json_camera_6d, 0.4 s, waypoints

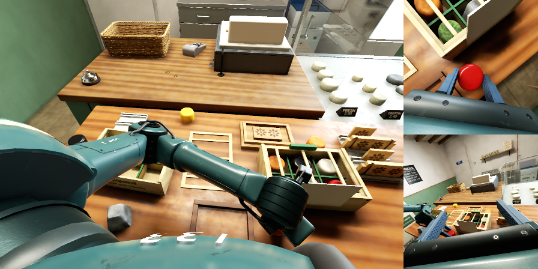R 472 96 173, -36 -62 70, 93 -22 28, 110. L 187 202 464, 32 49 81, 56 59 -58, 52. Base. Head 30 46. Camera 1399, 0 -70 -72
{"right": {"position": [0.472, 0.096, 0.173], "rotation": [0.020, -0.752, -0.659, 0.933, -0.222, 0.282], "gripper": 0.110}, "left": {"position": [0.187, 0.202, 0.464], "rotation": [0.762, -0.642, 0.083, 0.563, 0.593, -0.576], "gripper": 0.052}, "base": [0.000, 0.000, 0.000], "head": [0.522, 0.802]}

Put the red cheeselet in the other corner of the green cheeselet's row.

{"right": {"position": [0.472, 0.096, 0.173], "rotation": [0.020, -0.752, -0.659, 0.933, -0.222, 0.282], "gripper": 0.110}, "left": {"position": [0.150, 0.121, 0.443], "rotation": [0.675, -0.721, 0.159, 0.681, 0.525, -0.511], "gripper": 0.049}, "base": [0.000, 0.000, 0.000], "head": [0.522, 0.801]}
